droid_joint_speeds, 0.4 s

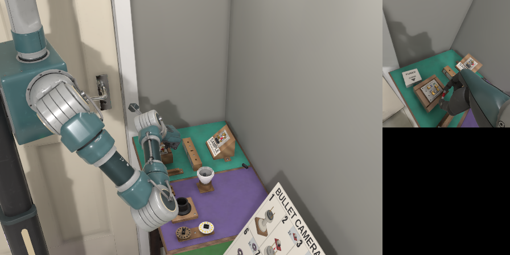R joints 27 32 -63 118 15 -70 65, 419 35 74, -8 23 -97, 98 18 -4, 12, tips 15 27 124, 15 63 125, 6 45 63, -11 42 56, -22 42 51. Torso joints 791. Base. Camera -141 -1093 1115, 41 68 -60, 86 -52 0

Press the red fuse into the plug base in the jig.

[-0.50, -0.12, 0.28, 0.01, -0.54, 0.27, 0.89, 1.00, 0.000, 0.000, 0.000, 0.000, 0.000, 0.000, 0.000, 0.000, 0.000, 0.000, 0.000, 0.000, 0.000, 0.000, 0.000, 0.000, 0.000, 0.000, 0.000]
